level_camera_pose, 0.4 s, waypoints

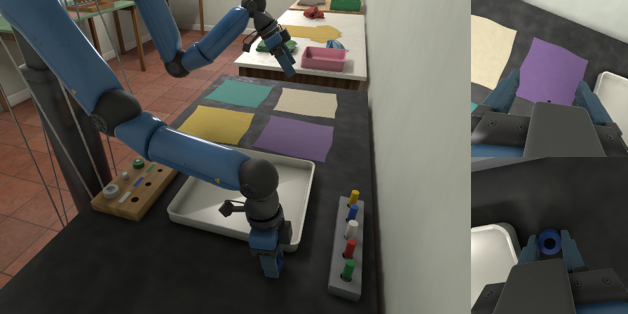R 84 566 411, 20 98 -6, -31 0 -95, 37. L 182 344 1000, 57 82 -8, -14 0 -99, 92. Base. Camera 594, 0 58 82, 100 0 0
R521641353520598494469500405037 L545586500557582492486500401092 B500500500

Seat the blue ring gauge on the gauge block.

R516629355520598494469500405031
